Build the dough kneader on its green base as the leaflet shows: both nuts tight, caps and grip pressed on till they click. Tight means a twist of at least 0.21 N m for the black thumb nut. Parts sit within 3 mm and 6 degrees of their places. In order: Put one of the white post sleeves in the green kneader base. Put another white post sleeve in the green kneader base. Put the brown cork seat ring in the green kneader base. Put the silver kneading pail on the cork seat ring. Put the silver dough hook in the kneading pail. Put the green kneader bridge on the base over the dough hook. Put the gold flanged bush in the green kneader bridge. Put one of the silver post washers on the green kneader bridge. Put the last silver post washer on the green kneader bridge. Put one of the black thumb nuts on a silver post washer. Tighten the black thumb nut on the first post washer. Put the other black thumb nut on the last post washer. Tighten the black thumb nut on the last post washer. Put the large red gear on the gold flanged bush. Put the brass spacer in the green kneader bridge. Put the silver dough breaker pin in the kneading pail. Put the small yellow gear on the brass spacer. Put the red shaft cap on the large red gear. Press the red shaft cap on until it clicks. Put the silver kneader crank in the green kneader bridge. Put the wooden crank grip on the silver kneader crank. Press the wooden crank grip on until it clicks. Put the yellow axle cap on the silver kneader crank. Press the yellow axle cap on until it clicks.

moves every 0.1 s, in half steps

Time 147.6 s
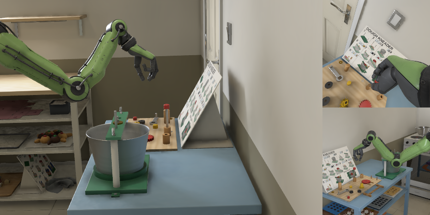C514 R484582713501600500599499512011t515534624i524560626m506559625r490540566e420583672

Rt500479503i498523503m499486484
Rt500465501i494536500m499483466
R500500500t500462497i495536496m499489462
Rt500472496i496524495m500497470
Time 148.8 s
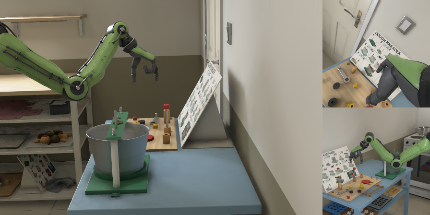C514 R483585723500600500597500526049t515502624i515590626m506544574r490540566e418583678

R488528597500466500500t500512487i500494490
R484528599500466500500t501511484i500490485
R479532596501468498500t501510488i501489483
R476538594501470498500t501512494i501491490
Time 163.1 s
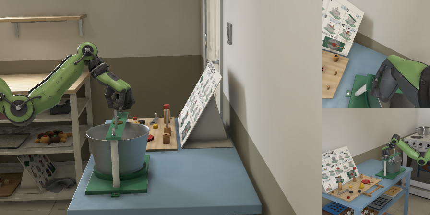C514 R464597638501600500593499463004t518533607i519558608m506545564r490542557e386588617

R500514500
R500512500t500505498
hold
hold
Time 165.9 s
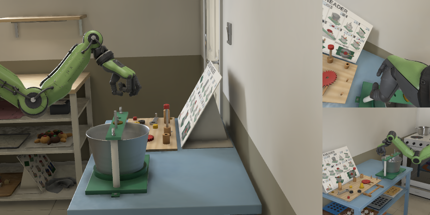C514 R469588657501600500596499471011t517528606i517566608m506543574r490540566e396584627

R503502507 B529501554
B532501560
B533501566
B534501568
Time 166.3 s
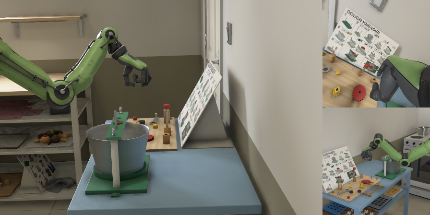C514 R477588701500600500600500490011t517528606i517566608m506543574r490540566e410584656

B532501566
B528501560
B523501550
B517500537
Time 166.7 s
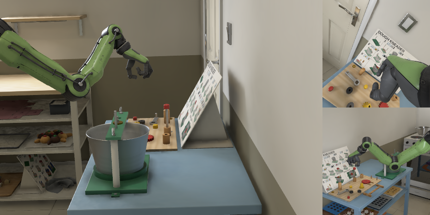C514 R476588739500600500600500507011t517528606i517566608m506543574r490540566e418584685

B510500522
R499498497
R499498494
hold
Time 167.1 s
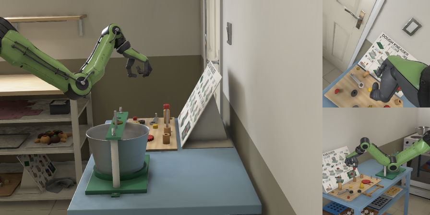C514 R476588743501600500600499509011t517528606i517566608m506543574r490540566e419584691

hold
hold
R501500503
hold
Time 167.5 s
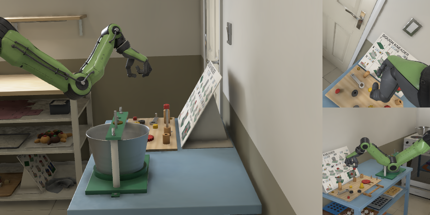C514 R476588744501600500600499510011t517528606i517566608m506543574r490540566e419584691

hold
hold
Rt501501501i500501501
Rt518509503i499512506m500500509r500499503
Rt539526499i499537510m498518538r499502523
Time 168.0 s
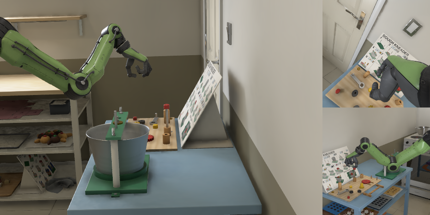C514 R475588744501600500600499510011t521530608i517569610m506543576r490540566e419584691

Rt546544486i504562498m497565550r496534551
Rt531555472i507559486m498599524r493587540
Rt501554466i509540480m500592489r494597510
Rt490535477i507517487r496569484
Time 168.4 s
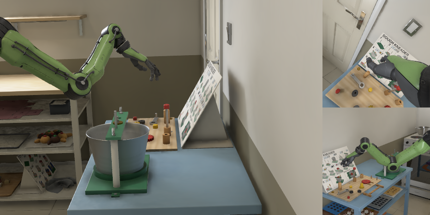C514 R475588744500600500600500510034t568586585i523637604m504635617r484615618e419584692

Rt492516488i504502498m501511492
Rt495503500i502493506m500488509
Rt496492510i502488511m500438522r502468517
Rt488484517i502477517m501400491r506415508
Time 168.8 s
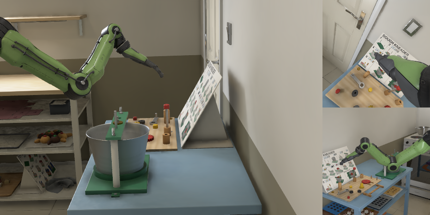C514 R475588744501600500600499510016t557601578i527635605m504630619r483635607e419584691

Rt479479517i502475516m501410450r507400466
Rt481484510m502451443r505433439
Rt486493503
Rt494496501
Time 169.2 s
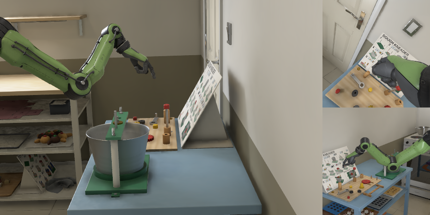C514 R475588744501600500600499510000t535581594i529610621m506539570r490536564e419584691

Rt498497502m500501494r500501495
R503500495500502500500t500497501
R512502481500510500500
R522502466500518500500t500499499
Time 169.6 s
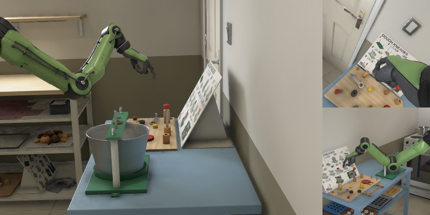C514 R476588743501600500600499507000t533578595i529610621m506540564r490537559e420584690

R532504449500526500500
R536506440500532500500
R534510436500536500500
R531518437500534500500
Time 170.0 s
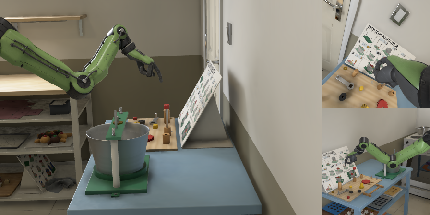C514 R483590731500600500599500486000t533578594i529610621m506540564r490537559e423582684

R530536438500534500500
R528554445500530500500
R524574456500524500500
R518586469500516500500
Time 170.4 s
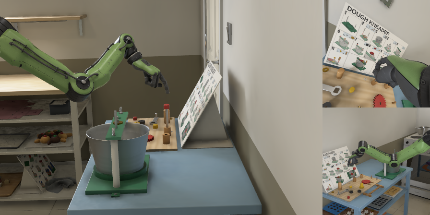C514 R489600720500600500593500464000t533578594i529610621m506540564r490537559e423583676

R508594479500506500500
R503594488501498498500
R500588493501492498500
R500574496500492500500
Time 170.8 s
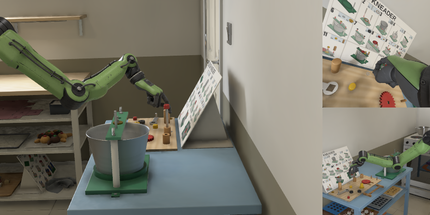C514 R491620717501600500593499464000t533578594i529610621m506540564r490537559e419589671

R499552497500494500500
R498532499500496500500
R498516499
hold
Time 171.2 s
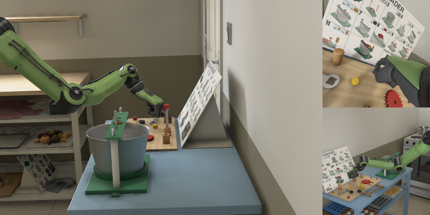C514 R491628716500600500594500467000t533578594i529610621m506540564r490537559e417591670

hold
hold
hold
R500518500500496500500
R501536498500492500500
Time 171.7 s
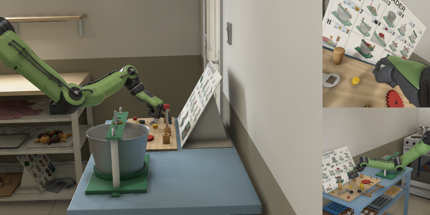C514 R491630716500600500595500468000t533578594i529610621m506540564r490537559e416591670

R499540497500492500500
R498530499
R497522501500494500500
R496516507500492500500
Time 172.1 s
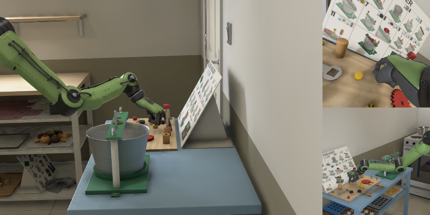C514 R490637716500600500596500473000t533578594i529610621m506540564r490537559e415593669

R493508515500490500500
R492500521500490500500
R494488517
R497472512500500500500
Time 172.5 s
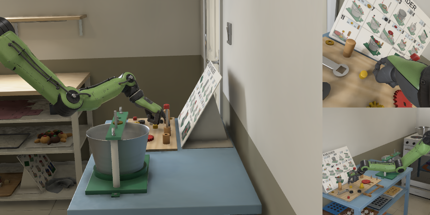C514 R489635719500600500598500478000t533578594i529610621m506540564r490537559e414594670

R500456507500506500500
R500452504500508500500
R499468502
hold
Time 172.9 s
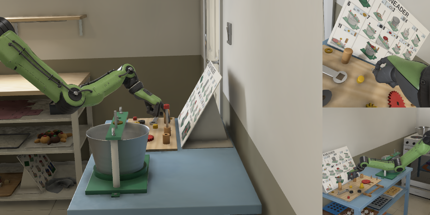C514 R489628720500600500597500474000t533578594i529610621m506540564r490537559e416592671

R500498500
hold
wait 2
R500486500500502500500
R500474500500504500500
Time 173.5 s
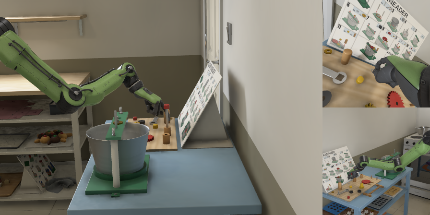C514 R489626720500600500596500473000t533578594i529610621m506540564r490537559e416592671

R500478500
R499492502
hold
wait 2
Rt500494508i498500500
